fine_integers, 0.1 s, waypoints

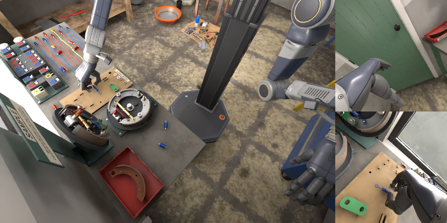R 522 -423 17, 0 0 -100, 99 -14 0, 6, tips 17 32 107, 18 62 108, 6 44 75, -10 40 66, -22 39 60. L 442 404 164, 29 0 -96, -96 0 -29, 96, tips 15 12 123, 21 -106 124, 4 -106 125, -13 -107 122, -28 -104 102. Base. Camera 700 138 640, -40 -27 -88, -59 81 2
52197,-42286,1672,23690,20632,1,617,1739,3158,10655,1805,6195,10769,642,4353,7453,-1001,3998,6586,-2155,3905,5989,44246,40391,16365,-20640,20589,-3112,9600,1507,1203,12307,2109,-10567,12423,402,-10621,12530,-1253,-10688,12155,-2814,-10438,10222,0,0,0

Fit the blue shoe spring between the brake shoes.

52233,-42383,59,23672,20625,0,594,1725,3137,10665,1770,6207,10809,639,4354,7463,-965,3981,6565,-2136,3905,5994,44249,40355,16385,-20618,20578,-3016,9600,1507,1203,12307,2109,-10567,12423,402,-10621,12530,-1253,-10688,12155,-2814,-10438,10222,1,1,0
